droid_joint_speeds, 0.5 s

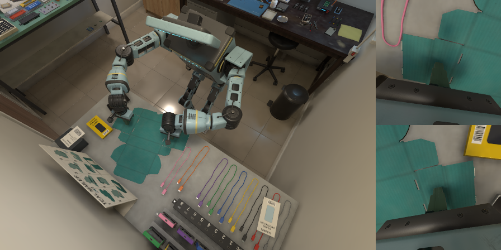R joints 127 15 -99 59 -84 79 -155, 671 -113 872, 11 5 -99, 32 -95 -2, 0. L joints 125 33 -93 87 -87 89 -106, 574 173 874, 0 0 -100, 33 -95 0, 0. Torso joints 340. Base. Camera 840 504 1883, -34 -27 -90, -61 79 -1

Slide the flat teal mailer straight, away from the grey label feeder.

[-0.04, 0.00, -0.01, 0.01, -0.02, -0.03, 0.01, 1.00, -0.05, 0.00, -0.02, 0.00, -0.04, -0.04, -0.02, 1.00, -0.001, 0.000, 0.000, 0.000]
